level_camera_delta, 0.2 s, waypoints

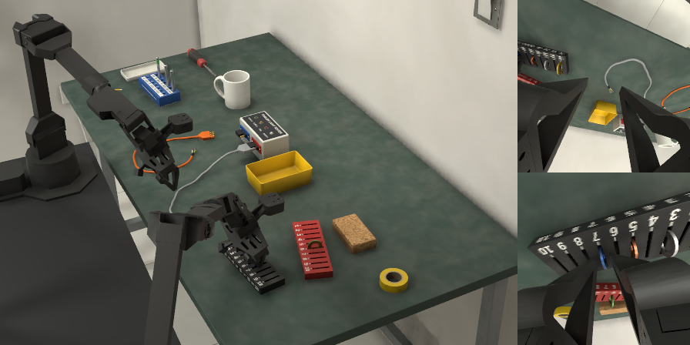R -52 1256 1501, 30 94 18, -51 -1 86, 16. L -251 1129 1644, 30 94 18, -51 0 86, 40. Camera 1292, -2 56 83, 100 4 0

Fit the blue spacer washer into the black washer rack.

R500496498499500500500 L500500500500500500500
